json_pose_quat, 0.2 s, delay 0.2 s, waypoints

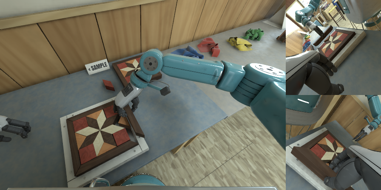R 384 57 92, 0 0 -100, -45 89 0, 19, tips 15 27 124, 22 61 125, 4 61 125. L 283 430 101, 0 0 -100, -34 94 0, 35, tips 15 -22 124, 21 -71 125, 4 -72 125. Base. Camera 142 0 517, 61 0 -80, 0 -100 0
{"right": {"position": [0.384, 0.057, 0.092], "rotation": [0.000, 0.231, -0.973, 0.001], "gripper": 0.019, "thumb": [0.015, 0.027, 0.124], "index": [0.022, 0.061, 0.125], "middle": [0.004, 0.061, 0.125]}, "left": {"position": [0.283, 0.430, 0.101], "rotation": [0.000, 0.171, -0.985, 0.002], "gripper": 0.035, "thumb": [0.015, -0.022, 0.124], "index": [0.021, -0.071, 0.125], "middle": [0.004, -0.072, 0.125]}, "base": [0.000, 0.000, 0.000]}

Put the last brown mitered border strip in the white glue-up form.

{"right": {"position": [0.381, 0.057, 0.074], "rotation": [0.001, 0.230, -0.973, 0.001], "gripper": 0.004, "thumb": [0.015, 0.042, 0.120], "index": [0.020, 0.052, 0.122], "middle": [0.004, 0.056, 0.123]}}
